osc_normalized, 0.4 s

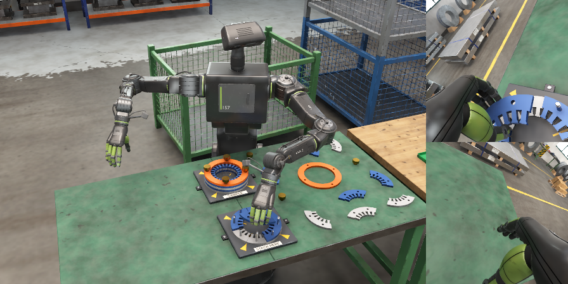R 334 -484 168, 0 1 -100, 99 -17 0, 96, tips 15 -12 123, 21 106 124, 4 106 125, -13 107 122, -28 104 102. L 625 97 115, 0 -6 -100, -95 30 -1, 41, tips 15 -18 124, 21 -75 125, 4 -75 125, -12 -72 122, -28 -71 109. Base. Camera 1861 49 1217, -84 -8 -53, -8 100 -1

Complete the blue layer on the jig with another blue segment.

[0.001, -0.002, -0.001, 0.000, 0.000, 0.000, -1.00, 0.000, 0.000, 0.000, 0.000, 0.000, 0.000, 0.000, 0.000, 0.000, 0.000, 0.000, 0.000, 0.000, 0.000, 0.000, 0.109, -0.138, -0.101, -0.006, -0.002, -0.150, 0.44, 0.000, 0.000, 0.000, 0.000, 0.000, 0.000, 0.000, 0.000, 0.000, 0.000, 0.000, 0.000, 0.000, 0.000, 0.000, 0.000, 0.000, 0.000]
